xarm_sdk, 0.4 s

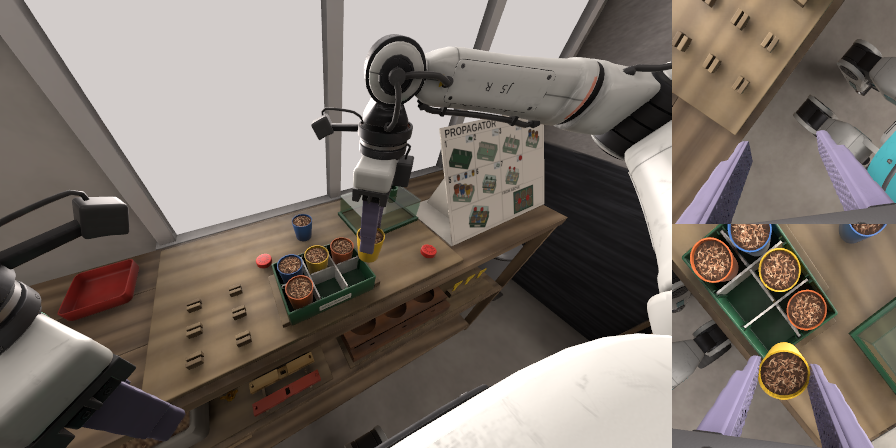R 400 -212 949, 0 -1 -100, 74 -67 1, 50. L 274 136 950, 0 0 -100, -67 -74 0, 70. Base. Camera 147 -33 1245, 69 -29 -66, -39 -92 0
right.set_servo_cartesian([399.8, -212.2, 949.0, 179.5, 0.5, 47.7])
right.set_gripper_position(333)
left.set_servo_cartesian([273.7, 136.5, 949.5, 180.0, 0.2, -42.4])
left.set_gripper_position(466)
base.move(0.0, 0.0, 0.0)

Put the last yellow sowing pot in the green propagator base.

right.set_servo_cartesian([399.3, -182.4, 928.4, 179.8, 0.0, 47.7])
right.set_gripper_position(268)
left.set_servo_cartesian([273.6, 136.4, 949.7, 180.0, 0.1, -42.4])
